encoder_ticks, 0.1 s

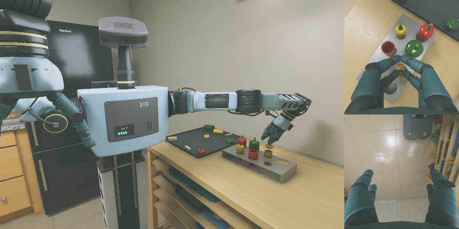R joints -11 133 39 107 -43 95 128, 382 -250 1219, 0 0 -100, 0 100 0, 112, tips 19 -66 131, 19 66 131, -19 66 131, -19 -66 131. L joints 95 29 98 57 58 104 39, 261 630 997, -41 -29 -86, -59 81 0, 0, tips 19 4 130, 19 -9 130, -19 -12 131, -19 9 131. Torso joints 711. Base. Camera 717 -216 1330, -82 52 -23, 54 84 -1
1920,3566,2489,3260,1561,3129,3509,112,19,-66,131,19,66,131,-19,66,131,-19,-66,131,3132,2382,3159,2692,2703,3227,2497,0,19,4,130,19,-9,130,-19,-12,131,-19,9,131,711,0,0,2048

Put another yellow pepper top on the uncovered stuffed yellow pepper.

1920,3566,2489,3260,1561,3129,3509,112,19,-66,131,19,66,131,-19,66,131,-19,-66,131,3116,2385,3174,2691,2711,3213,2501,0,19,2,130,19,-5,129,-19,-7,129,-19,4,129,711,0,0,2048
